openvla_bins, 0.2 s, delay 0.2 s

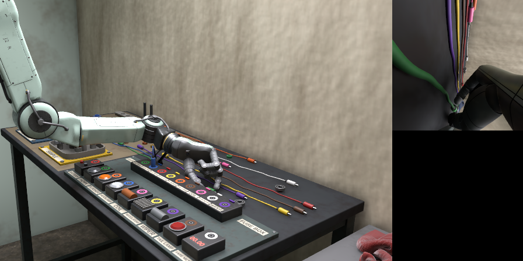R 35 157 1160, 24 71 -66, 97 -13 22, 10, tips 18 36 149, 21 77 150, 8 53 90, -13 48 79. Base. Camera 476, 2 -96 -27

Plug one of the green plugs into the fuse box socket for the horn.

128 128 128 128 128 128 0 128 130 128 129 126 128 128 128 128 128 128 128 128 128 128
